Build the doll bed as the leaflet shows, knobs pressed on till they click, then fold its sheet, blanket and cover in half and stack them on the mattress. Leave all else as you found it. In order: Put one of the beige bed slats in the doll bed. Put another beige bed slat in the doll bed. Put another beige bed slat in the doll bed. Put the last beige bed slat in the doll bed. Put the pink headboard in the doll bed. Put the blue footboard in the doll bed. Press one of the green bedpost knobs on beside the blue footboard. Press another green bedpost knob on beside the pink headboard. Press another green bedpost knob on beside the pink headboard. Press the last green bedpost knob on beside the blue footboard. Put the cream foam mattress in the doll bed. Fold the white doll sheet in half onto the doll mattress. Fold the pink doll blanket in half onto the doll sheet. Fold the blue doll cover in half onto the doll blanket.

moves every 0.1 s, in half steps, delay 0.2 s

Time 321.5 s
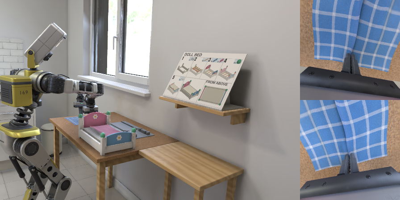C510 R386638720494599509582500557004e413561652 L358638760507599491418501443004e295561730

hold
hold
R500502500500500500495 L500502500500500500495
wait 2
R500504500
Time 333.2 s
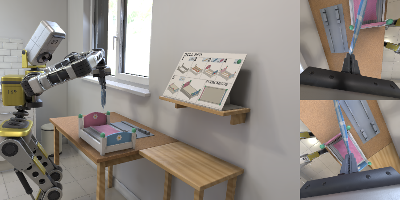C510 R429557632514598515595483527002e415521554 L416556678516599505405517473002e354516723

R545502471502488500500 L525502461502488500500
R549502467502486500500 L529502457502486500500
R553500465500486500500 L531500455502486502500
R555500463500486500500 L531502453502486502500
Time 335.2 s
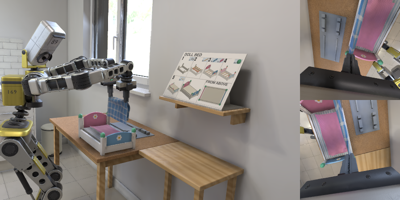C510 R466572606500598519580488559002e417536545 L437572645505599512420512441002e379522685

R494530494498500502500e498504492 L494530496
R490524492 L490524494498500502500
R486516490 L486518490500500502500
R484512490 L486514490e498496500
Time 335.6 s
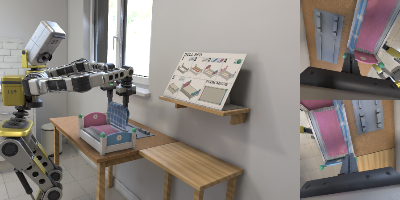C510 R465580605498598518580491559002e417538544 L437579645504599511420509441002e380526686

R484510488 L484512488
R484512488 L484510488
R486512488 L484510490
R486512490 L486512490
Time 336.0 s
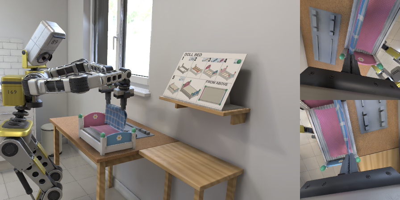C510 R462583603498598518580491559002e416539540 L434583642503599511420509441002e380526686

R490514492 L490514492
R494514494 L494514494
R500514498 L500514500
R504512502 L502512504
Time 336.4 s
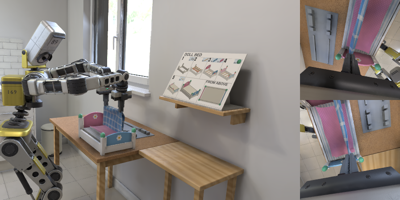C510 R459585601498598518580491559002e415541536 L431585640503599511420509441002e380526687

R506512504 L504510504
R506510504 L506510504
R506508504 L506510504
R504506502 L504508504
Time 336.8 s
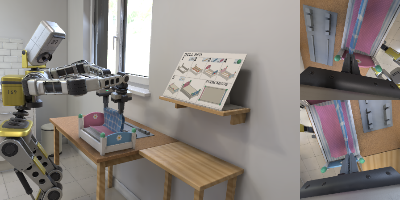C510 R460588601498598518580491559002e415542536 L431588640503599511420509441002e381528687

hold
hold
R500500500
hold
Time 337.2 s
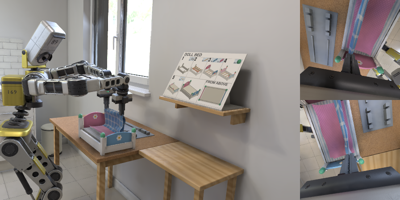C510 R461590602498598518580491559002e415542537 L432590641503599511420509441002e381529687

hold
hold
hold
hold
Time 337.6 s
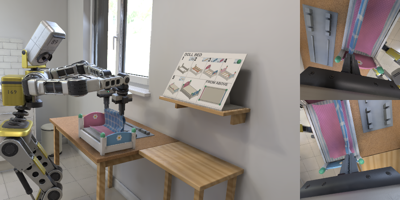C510 R461590602498598518580491559002e415543537 L432590641503599511420509441002e381529687

hold
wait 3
R500496500 L500496500
R500492500 L500492500
R502484502 L502484502
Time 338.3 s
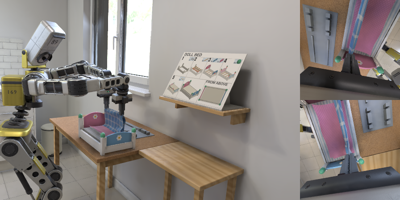C510 R461590602498598518580491559002e415543537 L432590641503599511420509441002e381529687

R502478502 L502478502
R504474502 L502474502
R504474502 L502474502
R506476504 L506476504
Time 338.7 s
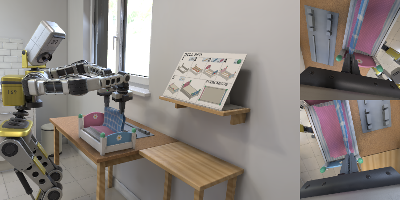C510 R461586602498598518580491559002e415541538 L432587641503599511420509441002e380527687

R510478508 L510478508
R514486510 L514486510
R516492512 L516492512
R518496514 L518496514
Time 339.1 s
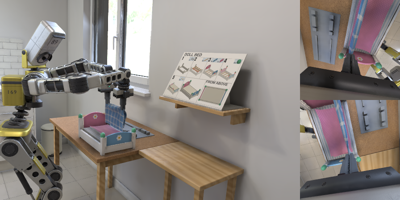C510 R462581603498598518580491559002e416539540 L434581642503599511420509441002e380525686

R518498512 L516498514
R512502508 L512502510
R504506502 L506506504
R496510496 L496510498
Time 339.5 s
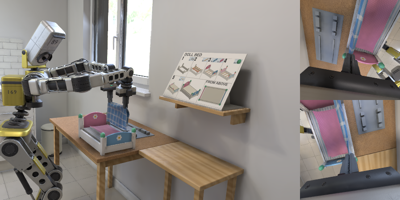C510 R466580606498598518580491559002e418538545 L437580645503599511420509441002e380526685

R490514492 L488514492
R488514490 L486514490
R488514490 L488512490
R488512490 L488512492
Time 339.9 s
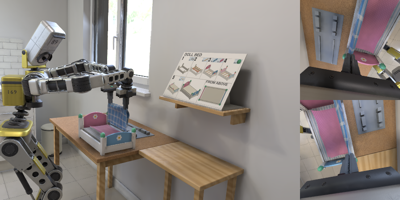C510 R465582605498598518580491559002e417539544 L437582645503599511420509441002e380527686

R488512492 L488514492
R492514496 L492514494
R498516498 L498514498
R502514500 L502514502
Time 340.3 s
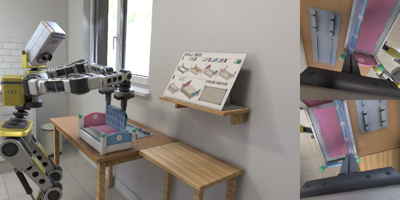C510 R463585603498598518580491559002e416541540 L434585643503599511420509441002e381527687

R504512502 L504512504
R506510504 L506512504
R506510504 L506512504
R504510504 L504510504
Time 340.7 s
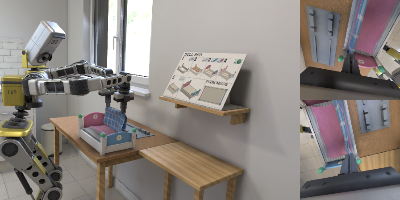C510 R463588603498598518580491559002e416542540 L434588643503599511420509441002e381529687

R502506502 L502506502
R502502502
hold
R500500500
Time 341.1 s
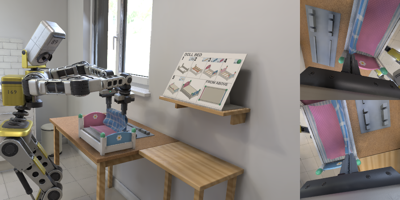C510 R464590604498598518580491559002e417543541 L435590643503599511420509441002e381530687

hold
hold
hold
L500500502
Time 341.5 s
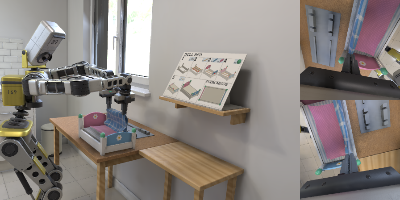C510 R464590604498598518580491559002e417543541 L435590643503599511420509441002e381530687

hold
hold
L500500500
hold
